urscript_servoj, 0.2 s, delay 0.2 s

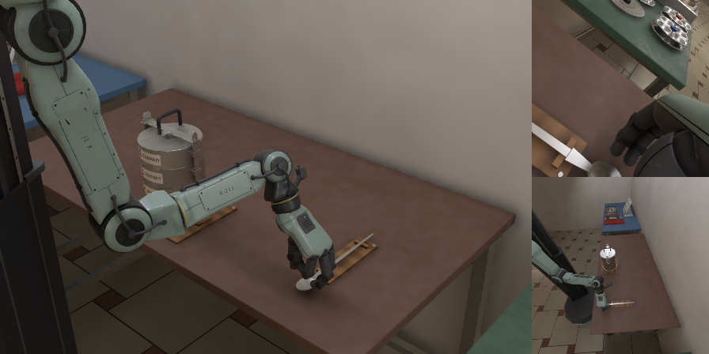R joints -49 6 93 -26 -91 72, 438 303 55, -16 7 -99, 89 -42 -17, 47, tips 19 23 148, 31 89 150, 8 90 150, -13 49 79. Torso joints 753. Base. Camera 740 -904 999, -27 83 -49, 95 30 -2
servoj([-0.8589, 0.1031, 1.6213, -0.4529, -1.5836, 1.2577])
rq_move(150)
set_thumb([0.019, 0.023, 0.148])
set_index([0.031, 0.089, 0.150])
set_middle([0.008, 0.090, 0.150])
set_ring([-0.013, 0.049, 0.079])
set_torso([0.753])
set_base([0.000, 0.000, 0.0000])

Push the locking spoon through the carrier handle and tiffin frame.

servoj([-0.8565, 0.1039, 1.5398, -0.4514, -1.5092, 1.2916])
set_base([0.000, 0.000, 0.0001])
